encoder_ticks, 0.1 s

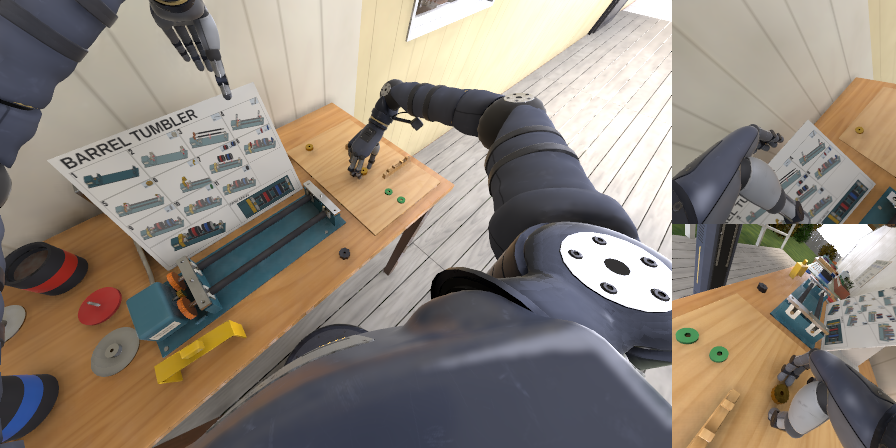R joints 79 48 -97 56 129 -82 -108, 552 -336 862, 0 0 -100, -31 95 0, 40, tips 15 19 124, 23 74 125, 6 74 125, -10 40 66, -21 39 60. L joints 97 7 -67 76 56 -99 60, 610 -27 1179, 0 0 -100, -100 0 0, 96, tips 15 12 123, 21 -106 124, 4 -106 125, -13 -107 122, -28 -104 102. Torso joints 693. Base. Camera 112 -29 1389, 47 -22 -85, -43 -90 0
2949,2591,940,2688,3520,1114,823,40,15,19,124,23,74,125,6,74,125,-10,40,66,-21,39,60,3154,2127,1288,2916,2690,918,2735,96,15,12,123,21,-106,124,4,-106,125,-13,-107,122,-28,-104,102,693,0,0,2048

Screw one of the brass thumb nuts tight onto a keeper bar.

2948,2590,940,2686,3520,1114,822,30,15,24,124,23,70,125,6,69,125,-10,40,66,-21,39,60,3154,2126,1288,2914,2689,918,2734,96,15,12,123,21,-106,124,4,-106,125,-13,-107,122,-28,-104,102,693,0,0,2048
